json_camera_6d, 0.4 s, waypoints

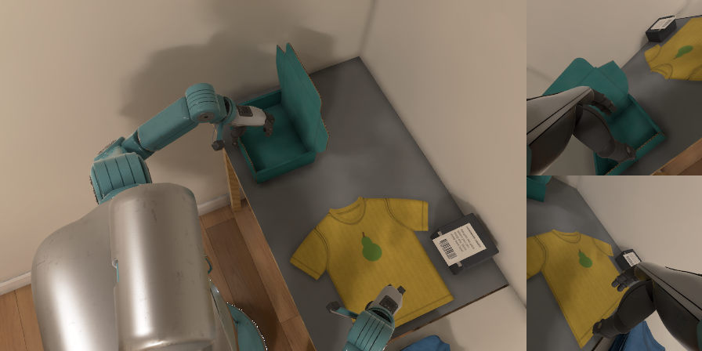R 266 310 1106, 0 44 90, 72 -63 30, 74, tips 15 2 124, 21 90 126, 4 92 125. L -30 -99 1219, 0 43 90, -92 36 -17, 74, tips 15 -2 124, 21 -90 126, 4 -91 125. Base. Camera 1254, 0 -43 -90
{"right": {"position": [0.266, 0.310, 1.106], "rotation": [-0.695, -0.646, 0.314, 0.719, -0.626, 0.303], "gripper": 0.074, "thumb": [0.015, 0.002, 0.124], "index": [0.021, 0.090, 0.126], "middle": [0.004, 0.092, 0.125]}, "left": {"position": [-0.030, -0.099, 1.219], "rotation": [0.399, 0.827, -0.396, -0.917, 0.360, -0.173], "gripper": 0.074, "thumb": [0.015, -0.002, 0.124], "index": [0.021, -0.090, 0.126], "middle": [0.004, -0.091, 0.125]}, "base": [0.000, 0.000, 0.000]}

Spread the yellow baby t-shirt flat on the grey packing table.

{"right": {"position": [0.295, 0.309, 1.111], "rotation": [-0.650, -0.684, 0.332, 0.760, -0.584, 0.285], "gripper": 0.047, "thumb": [0.015, 0.017, 0.124], "index": [0.021, 0.079, 0.125], "middle": [0.004, 0.081, 0.125]}, "left": {"position": [0.008, -0.053, 1.207], "rotation": [0.398, 0.827, -0.398, -0.917, 0.359, -0.172], "gripper": 0.047, "thumb": [0.015, -0.017, 0.124], "index": [0.021, -0.079, 0.125], "middle": [0.004, -0.081, 0.125]}, "base": [0.000, 0.000, 0.000]}
